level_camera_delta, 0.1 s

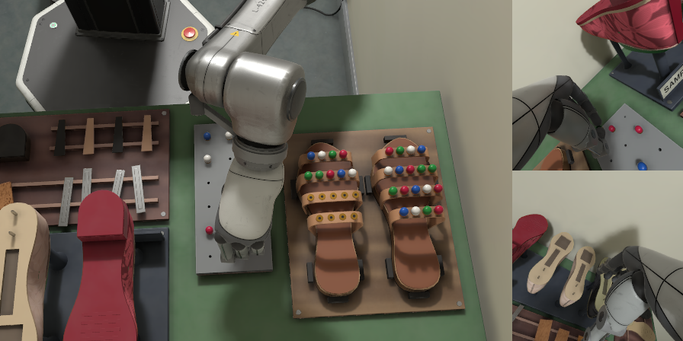R -406 538 267, 0 100 0, -9 0 -100, 104, tips 9 -10 133, 25 112 135, 7 113 135, -11 113 131. L -36 786 213, -1 100 -7, 21 7 98, 0, tips 18 -39 123, 19 -60 124, 7 -48 72, -11 -44 64. Base. Camera 839, -1 93 37, 100 2 0

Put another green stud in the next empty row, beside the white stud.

R500500500 L541479514500500500501t500496499i500504498m500501500r500501500 B500500500
